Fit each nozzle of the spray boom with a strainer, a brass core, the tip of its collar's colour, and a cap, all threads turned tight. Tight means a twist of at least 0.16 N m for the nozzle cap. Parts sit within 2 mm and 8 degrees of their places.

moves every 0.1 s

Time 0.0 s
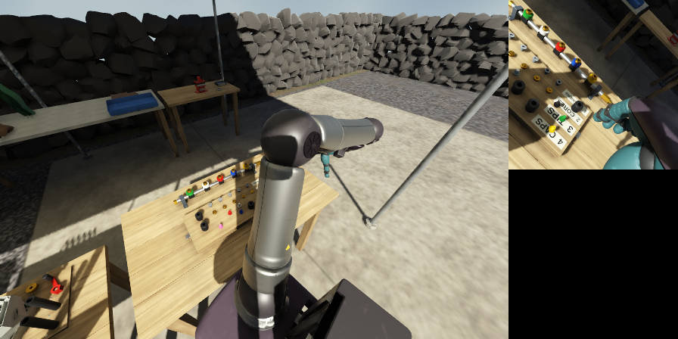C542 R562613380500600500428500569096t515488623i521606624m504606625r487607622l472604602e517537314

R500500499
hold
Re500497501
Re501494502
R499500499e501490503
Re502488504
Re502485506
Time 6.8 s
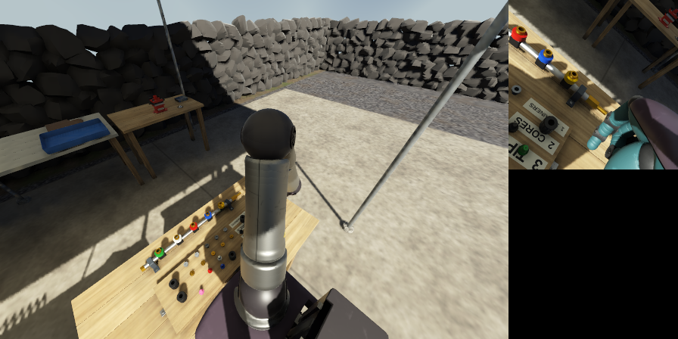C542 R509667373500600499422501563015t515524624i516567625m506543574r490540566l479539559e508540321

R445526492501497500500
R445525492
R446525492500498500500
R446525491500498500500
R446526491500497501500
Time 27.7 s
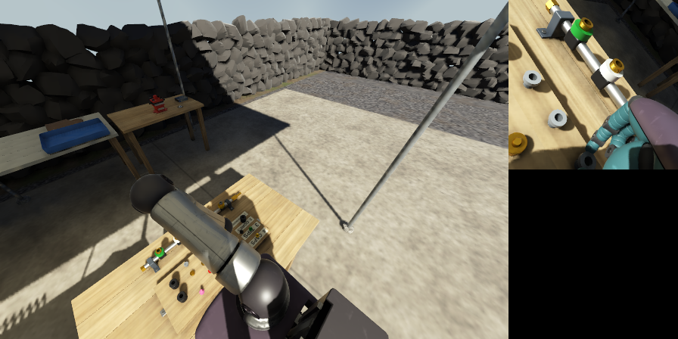C542 R442712345500600500404500529007t515530624i516561626m506544574r490540566l479539559e439581321

R498476504t501511496i502490496
R491472512t501512497i502490497m500500497r500500497
R483470520m500500497r500500497l501501498
R474472529m500500497l501501498
R468475536m500500497r500500497l501501498
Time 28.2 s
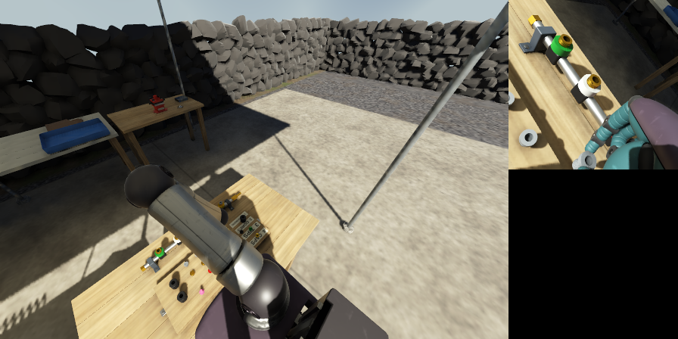C542 R437701351500600500404500529006t515531624i516561625m506544570r490540561l479540555e444570317

R464478540m500500497r500500497l500500498
R464482541e511491507
R467488537m500500497r500501497l500500498e509498511
R473496531
R482503521m500500497l500501498
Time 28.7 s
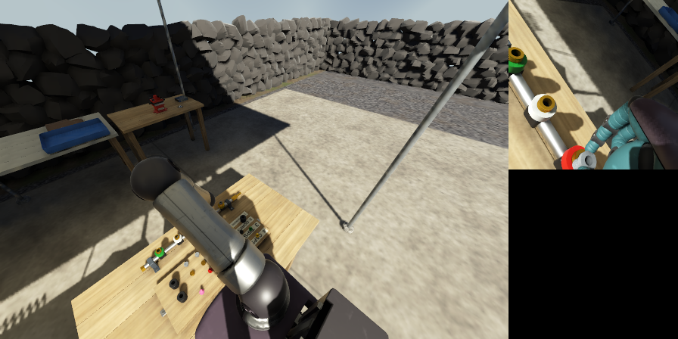C542 R422695367500600499404500529006t515531624i516561625m506544565r490541557l479541552e448567319

R490508511
R496507504m500501498r499501499
hold
R501501500
Rt502511497r500502499
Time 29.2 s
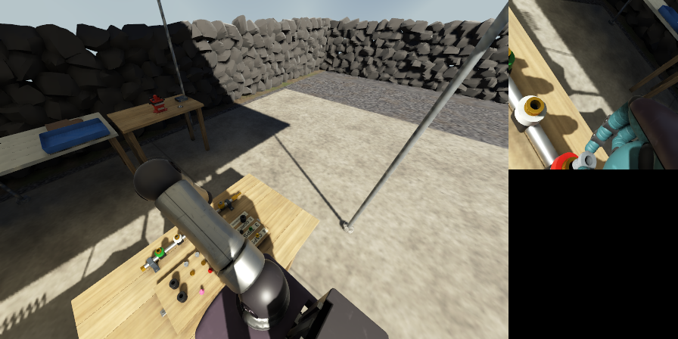C542 R420697370500600500404500529006t515531624i516561625m506545563r490542556l478541551e447570321

hold
hold
R501500500
R501501501
R501503501
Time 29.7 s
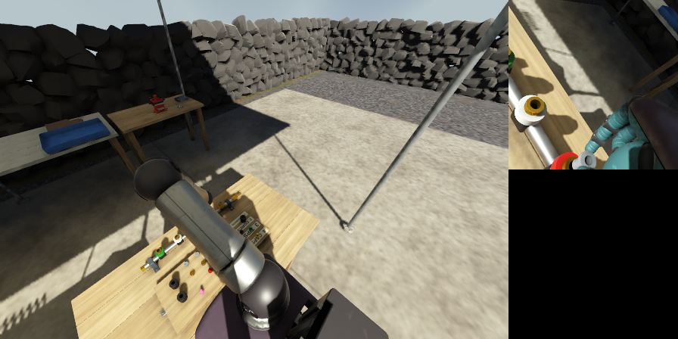C542 R420697370500600500404500530006t516531624i516561625m506545563r490543556l478541551e447570321

R501505501
R501506500
R501507500
R502507500
R502507500
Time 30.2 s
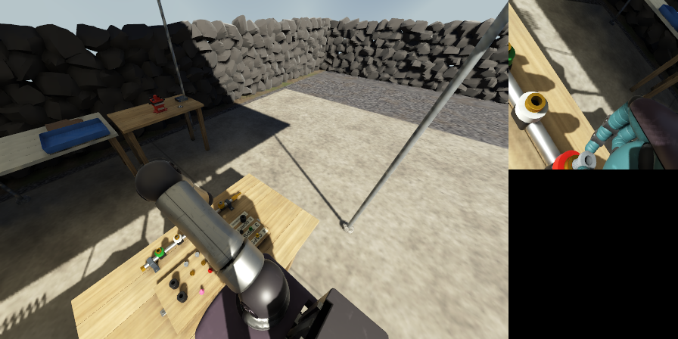C542 R420700371500600500404500530006t516531624i516561625m506545563r490543556l478541551e446572322

R501506500
R501506499
R501507499
R501507499
R501507500
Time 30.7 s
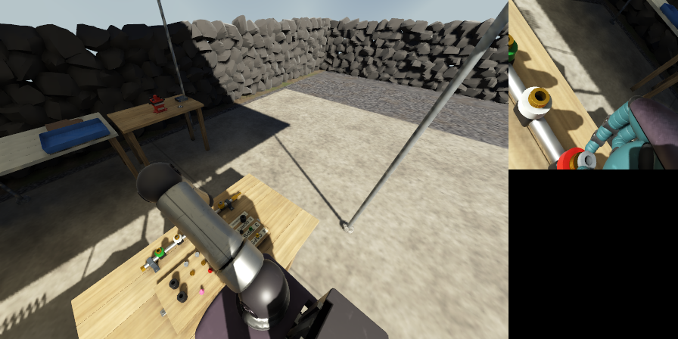C542 R420703370500600500404500530006t516531624i516561625m506545563r490543556l478541551e445575323

R501506500
R501505500
hold
R501499500
hold
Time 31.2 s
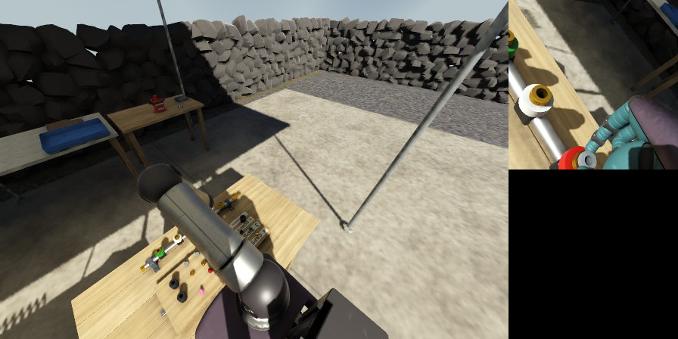C542 R419705371500600500404500530006t516531624i516561625m506545563r490543556l478541551e445576324

hold
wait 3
Rt501510497i501491497
R501499499t500504499i500496499
Rt500499500i500501500
R501498499t500497500i500503500
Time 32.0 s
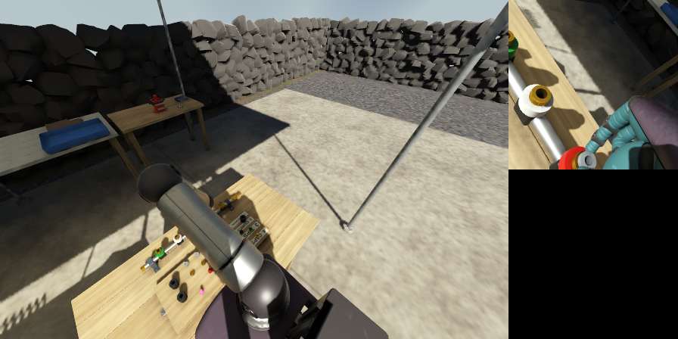C542 R420704371500600500404500530008t516531624i516562625m506545563r490543556l478541551e445576324

R501496500t500496500i500504500
R502493499t500491500i500509500m500500502r500499502l500499502
R504489494500499500500t500493500m500499506r500498506l501498505
R506486486500498500500i499505500m500498507r500498504l500499504
R510488474500496500500m500499508r500497504
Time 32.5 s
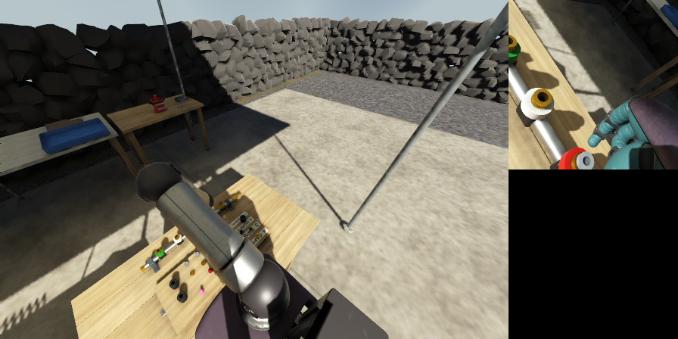C542 R420701369500600500404500529020t516522624i516571625m506544568r490541560l479540555e446573322

R514493461500495500500r500498504l500500502
R518499451500494500500m500499503
R520503445500493500500m500500502
R521507443500493500500r500500502l500500502
R520510444500493500500
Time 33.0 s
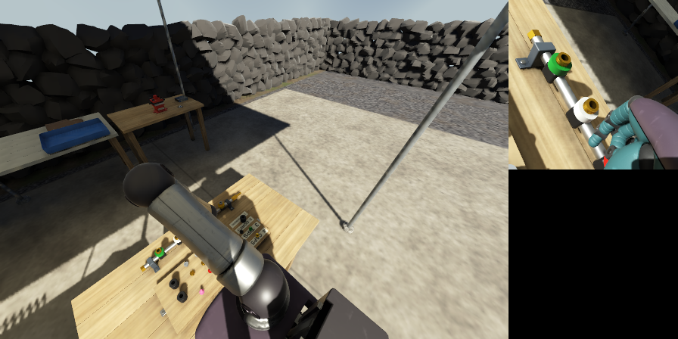C542 R427701349500600500402500520020t516522624i515571625m506543573r490539564l478540557e444568315

R517515453500494500500r500501501
R514520464500495500500t499501500r500501501l501500501
R509521478
R506518489
R503511496l500499501
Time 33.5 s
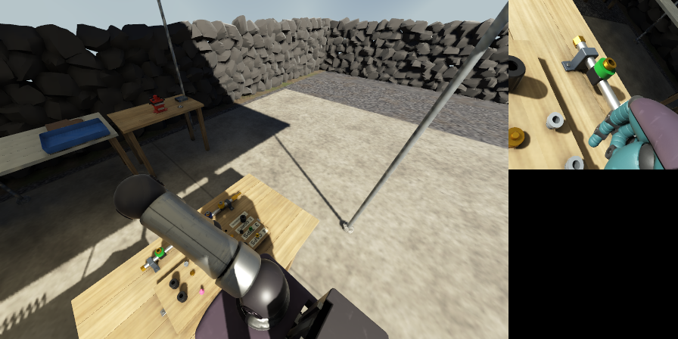C542 R432708335500600500401500514019t515522624i515571625m506543574r490540566l479540559e439575313

hold
hold
hold
hold
R502505500t500505500i500495500
R502510500e491514498
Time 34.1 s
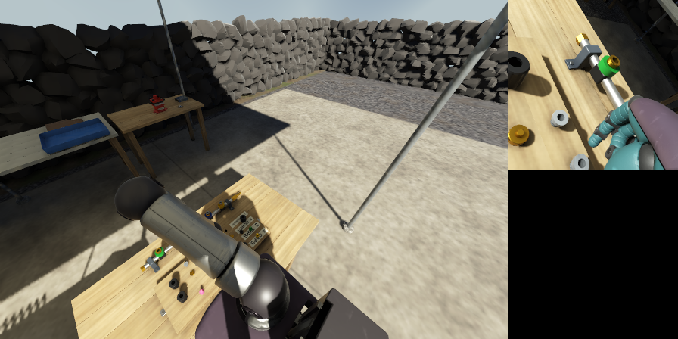C542 R432710335500600500401500514018t515523624i515570625m506543574r490540566l479539560e438577313

R502511500i500495500e488517495
R501508500t500504500i500495500e489515492
Rt500504500i500495500e493509494
Ri500495500
R501500500t500504500i500494500
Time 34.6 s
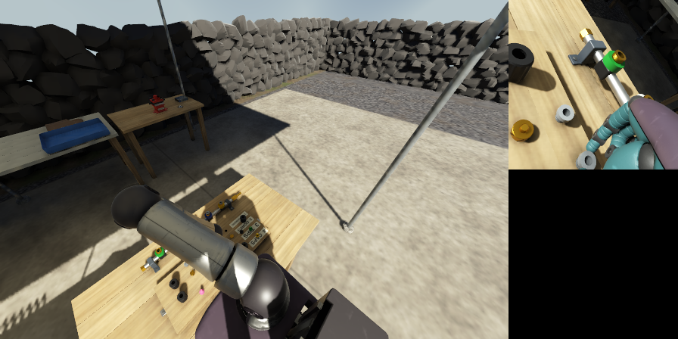C542 R432714335500600500401500514008t515530624i515563626m506543574r490540566l479539560e434582311

Rt500501500i500498500
Rt501505499i501494498m500500499r500500499l500500499
R501499500t501510497i501490496m500500497r500500497l501500497
R501493500t501511496i502489496
R501487500t501513497i502489497m500500497r500500497l501501497
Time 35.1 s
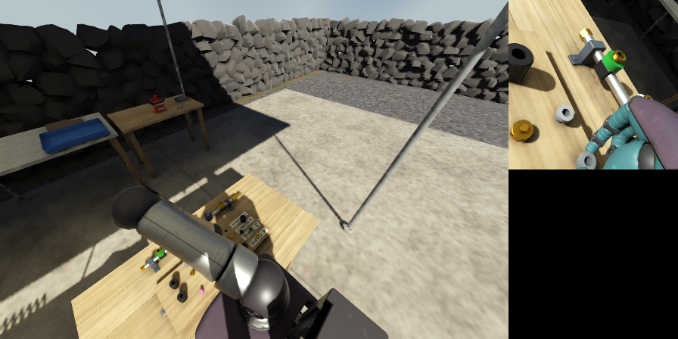C542 R432713335500600500401500514006t515531624i516560625m507544572r490540564l479539557e434581311

R500480501m500500497r500500497l501501497
R497476503t502512497m500500497
R488472509m500500497r500500497l500500498
R478470515m500500497r500500497l500500498
R467471522
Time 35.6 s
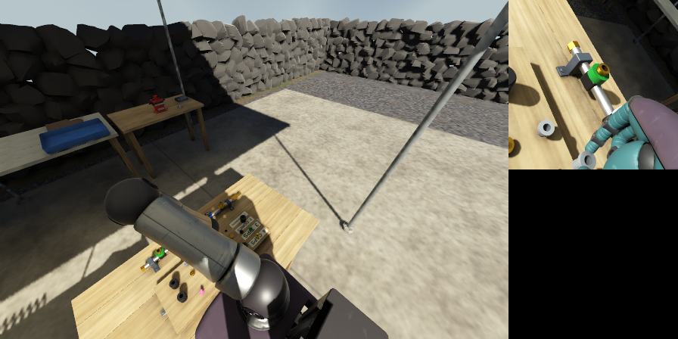C542 R429703337500600500401500514006t515532624i516561626m507544567r490540560l479540554e439571308

R459475527m500500497r500501498l500501498
R454478530
R454482530e510492507
R459488527m500501498r499501499l500501499e506499511
R466495523
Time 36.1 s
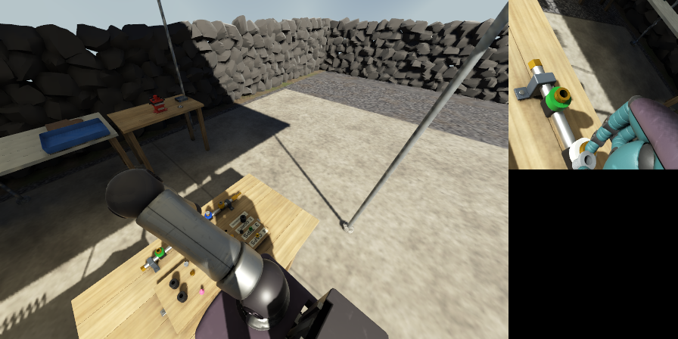C542 R410695349500600500401500514006t515532624i516561626m507544564r490541557l479541552e443565308

R477503516
R487508509r500501499
R496508504
hold
R501501500
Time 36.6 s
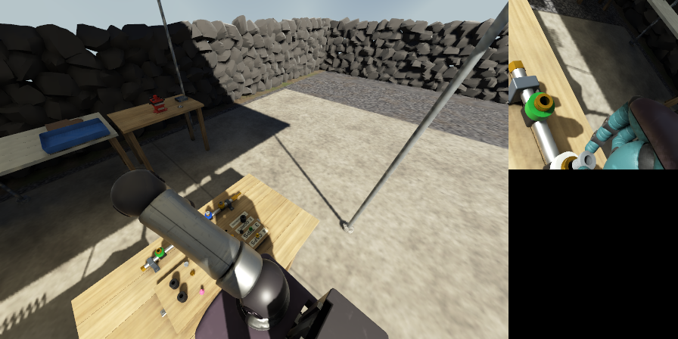C542 R404697353500600500401500514006t515532624i516561626m507545563r490542556l478541551e442569311

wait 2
R501500500
R501501501
R500503501
R501504501
R501505500
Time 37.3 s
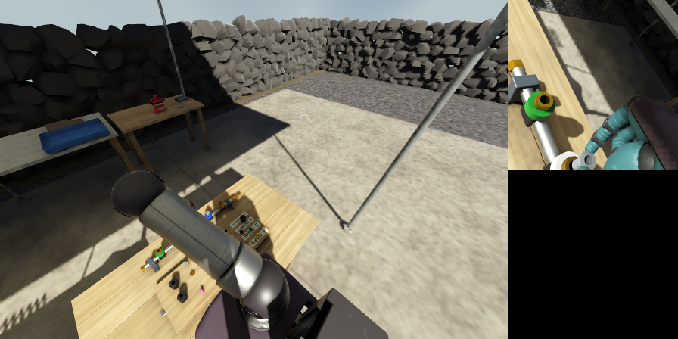C542 R403698353500600500401500514006t515532624i516561626m507545563r490542556l478541551e441570311

R501506500
R501507500
R501507500
R502507500
R501506500
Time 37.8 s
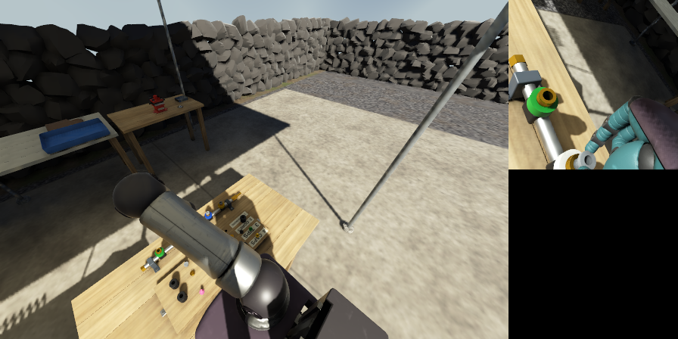C542 R403701353500600500401500514006t515532624i516561626m507545563r490542556l478541551e440572312

R501506500
R501506500
R502507500t503511497i501488496r500501499
R502507500
R502506500
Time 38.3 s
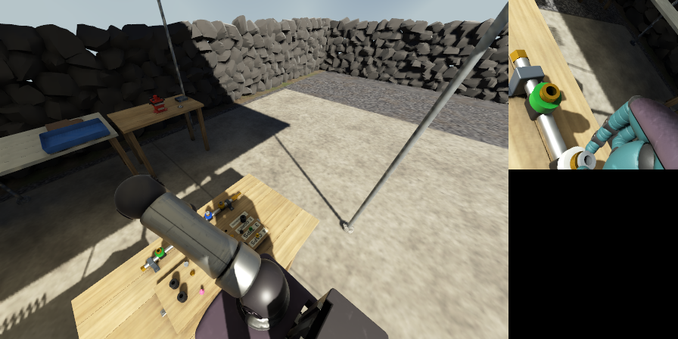C542 R403704353500600500401500514006t516531624i515561626m507545563r490543556l478541551e439575313

hold
R501499500
hold
hold
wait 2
Rt500511497
